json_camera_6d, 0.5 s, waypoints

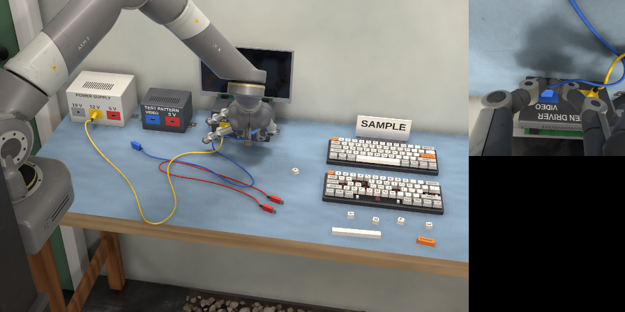R 52 -56 1713, 8 43 90, -99 -7 12, 1, tips 0 -11 175, 30 126 155, 0 13 177, -30 125 157. Camera 1822, 0 -81 -58
{"arm": {"position": [0.052, -0.056, 1.713], "rotation": [-0.118, 0.901, -0.417, -0.990, -0.073, 0.123], "gripper": 0.001, "thumb": [0.000, -0.011, 0.175], "index": [0.030, 0.126, 0.155], "middle": [0.000, 0.013, 0.177], "ring": [-0.030, 0.125, 0.157]}}

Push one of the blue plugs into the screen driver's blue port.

{"arm": {"position": [0.052, -0.055, 1.711], "rotation": [-0.119, 0.901, -0.417, -0.990, -0.074, 0.124], "gripper": 0.029, "thumb": [0.000, -0.024, 0.174], "index": [0.030, 0.126, 0.155], "middle": [0.000, 0.029, 0.176], "ring": [-0.030, 0.128, 0.154]}}
